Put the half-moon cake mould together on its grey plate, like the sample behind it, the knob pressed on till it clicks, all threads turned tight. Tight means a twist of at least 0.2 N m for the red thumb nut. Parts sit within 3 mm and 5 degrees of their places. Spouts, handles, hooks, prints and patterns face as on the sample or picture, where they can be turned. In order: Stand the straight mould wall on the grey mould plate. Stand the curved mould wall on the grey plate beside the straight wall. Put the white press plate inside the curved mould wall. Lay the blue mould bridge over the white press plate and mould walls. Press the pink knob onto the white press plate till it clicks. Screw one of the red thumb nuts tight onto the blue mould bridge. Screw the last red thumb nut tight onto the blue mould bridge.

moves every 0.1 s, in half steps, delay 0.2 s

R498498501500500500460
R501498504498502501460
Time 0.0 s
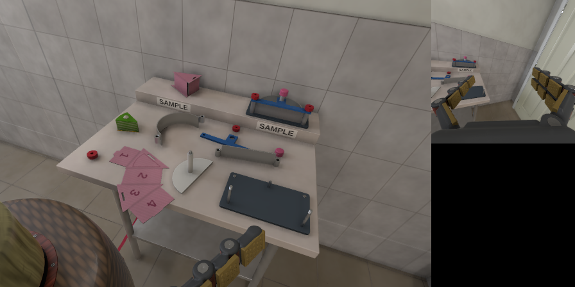C540 R525539261571507570568469434132e444443253

R506500513499502503460
R514502524494506506500
R524506535489510512500
R531512546483514521460
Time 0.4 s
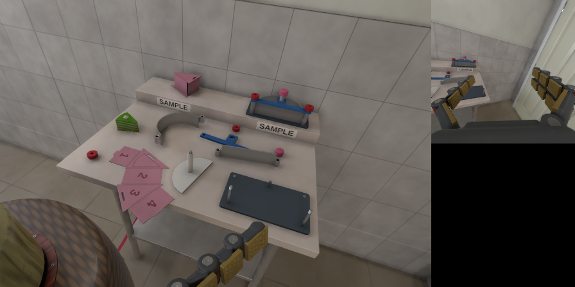C540 R526540262572509569568470433132e444443254

R535516556477518527460e426482591
R536516560477520530460e407490592
R531518561477520530460
R528518559478520532460
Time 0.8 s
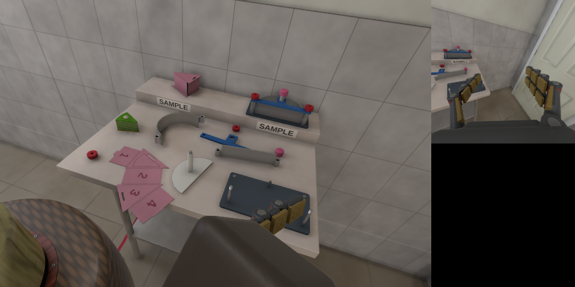C540 R534544274576532557565472429100e431439272

R524520556480522531460
R520522559481522530460
R517526561483520528463
R514528568486520529500
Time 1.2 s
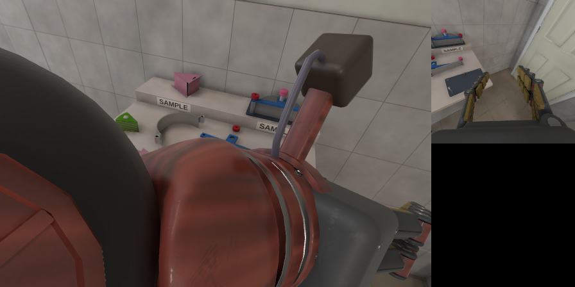C540 R539548285574553542561475425067e419438277

R512530571487522528500
R509532571490520524500
R505530564493518519500
R502526557497516517500
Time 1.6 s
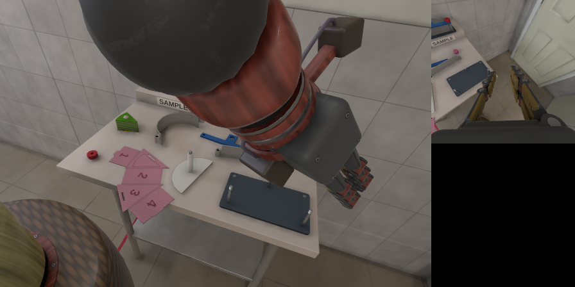C540 R542555299566571524553478418035e419436272

R501526555498514516500
R497536567500518517500
R494542584501522516500
R488546593502522513500
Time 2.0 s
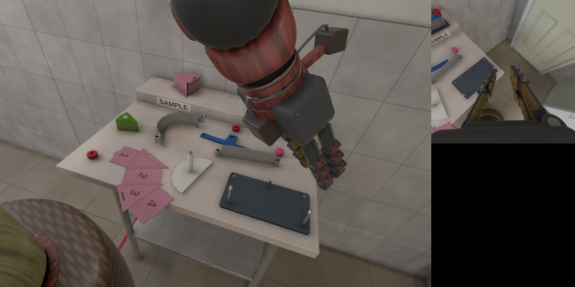C540 R543561312559579514545481413035e432433274

R486548594505522511500
R483550593507522507500
R481550590508522504500
R478550589507522500500
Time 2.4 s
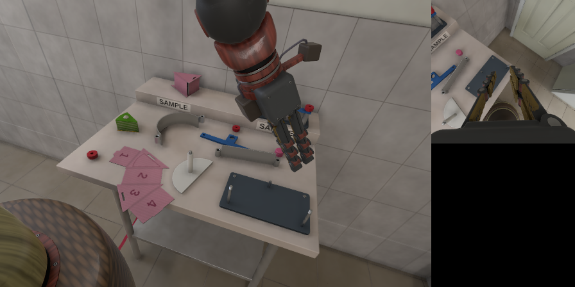C540 R541573334553585504529487405035e449436289

R478550589509522496500
R476550589510522493500
R473550588510522491500
R472550587510520486500
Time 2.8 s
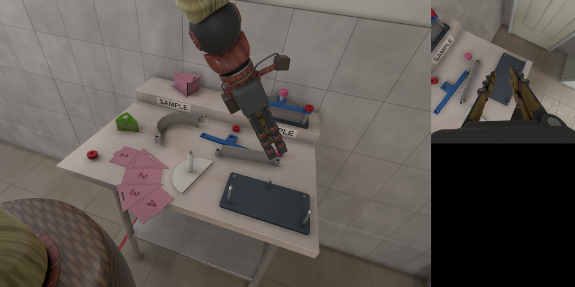C540 R538583351554584500514490402035e456441302

R472550587509520482500
R472548584508520480500
R472548579507520481500
R477540566507516486500
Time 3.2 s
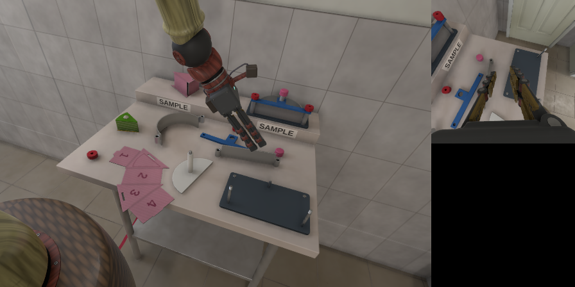C540 R532594370563578495498495400035e459451321

R481532551506512491500
R488518532505508497500
R492512517503506501500
R498502508
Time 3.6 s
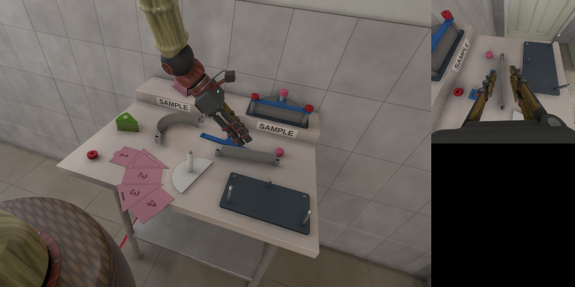C540 R527603383569571490486499401035e457462339

hold
hold
R501498497
hold
hold
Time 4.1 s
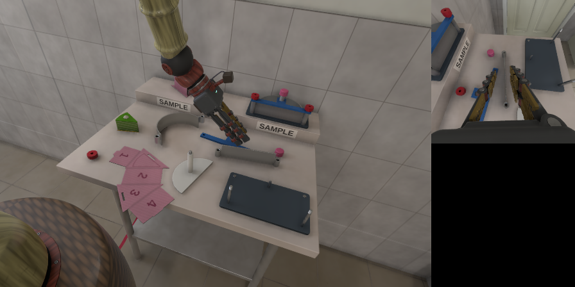C540 R527604385569572489485500401035e457465341

R501496497
R501494494
hold
hold
hold
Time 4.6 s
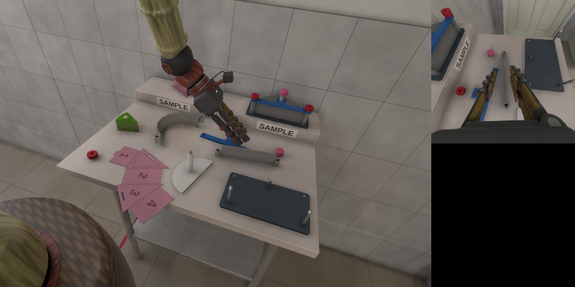C540 R527604385569572489485500401035e457464341

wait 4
R507508496
R514522493
R525538490
R532546490
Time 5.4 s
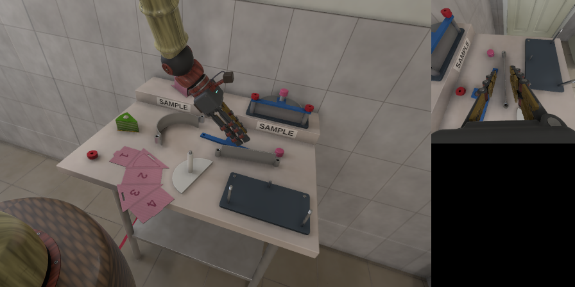C540 R527604385569572489485500401035e458465341

R529546490
R523538492499500498465
R513528494
R508518494
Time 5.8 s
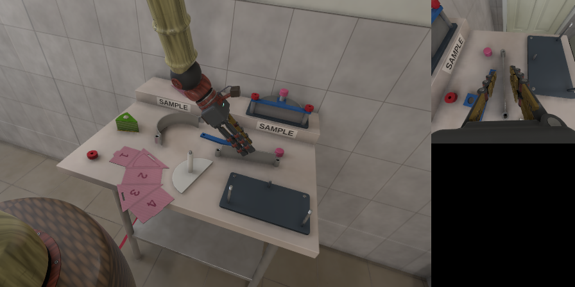C540 R533614383568572489484500401035e463472345

R505506497
hold
hold
hold
